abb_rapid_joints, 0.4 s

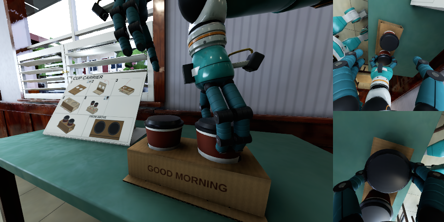R joints 136 69 -94 136 106 -83 -72, 349 -161 95, -6 -16 -98, -96 28 1, 72, tips 0 -47 145, 12 42 144, -12 42 144. L joints 139 49 -74 99 -58 85 59, 425 -40 245, -11 -24 -96, 92 -40 0, 112, tips 0 65 146, 12 -64 147, -12 -64 147. Torso joints 327. Base. Camera 178 -22 167, 96 -23 -14, -23 -97 0
T_ROB_R: MoveAbsJ [136.0,69.2,-94.1,135.9,106.1,-83.4,-72.4], vmax, fine, tool0;
T_ROB_R: g_MoveTo 72.0;
T_ROB_R: Set_thumb [0.0,-47.2,144.9];
T_ROB_R: Set_index [11.5,42.3,144.1];
T_ROB_R: Set_middle [-11.5,41.6,143.5];
T_ROB_L: MoveAbsJ [139.2,48.8,-73.9,98.5,-58.4,84.5,59.3], vmax, fine, tool0;
T_ROB_L: g_MoveTo 111.6;
T_ROB_L: Set_thumb [0.0,65.1,145.9];
T_ROB_L: Set_index [11.5,-63.6,146.8];
T_ROB_L: Set_middle [-11.5,-63.5,146.9];
Set_torso [326.6];
Set_base [0.0,0.0,0.0];

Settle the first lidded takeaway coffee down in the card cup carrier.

T_ROB_R: MoveAbsJ [135.7,69.3,-94.2,136.1,105.7,-83.3,-72.3], vmax, fine, tool0;
T_ROB_R: g_MoveTo 80.2;
T_ROB_R: Set_thumb [0.0,-52.1,144.7];
T_ROB_R: Set_index [11.5,47.1,147.0];
T_ROB_R: Set_middle [-11.5,46.4,146.5];
T_ROB_L: g_MoveTo 111.7;
T_ROB_L: Set_thumb [0.0,65.0,146.0];
T_ROB_L: Set_index [11.5,-64.0,146.8];
T_ROB_L: Set_middle [-11.5,-63.9,146.8];
Set_base [0.0,0.2,0.0];
